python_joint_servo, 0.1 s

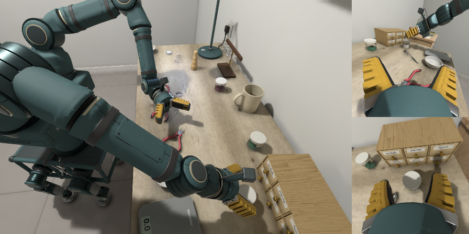R joints 7 59 -15 64 74 17 85, 824 -305 103, 78 16 -61, 20 -98 0, 72. L joints 11 63 16 107 126 55 -13, 621 -51 95, 63 -78 -3, -78 -63 0, 87. Torso joints 21. Camera 664 -483 565, -6 67 -74, 99 10 1
right.servo_j([0.129, 1.031, -0.259, 1.116, 1.287, 0.302, 1.482])
right.gripper.move(0.072)
left.servo_j([0.197, 1.102, 0.284, 1.876, 2.201, 0.957, -0.235])
left.gripper.move(0.087)
torso.move(0.021)

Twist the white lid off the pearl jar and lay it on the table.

right.servo_j([0.129, 1.044, -0.265, 1.099, 1.282, 0.307, 1.492])
right.gripper.move(0.071)
left.servo_j([0.197, 1.102, 0.284, 1.875, 2.200, 0.957, -0.234])
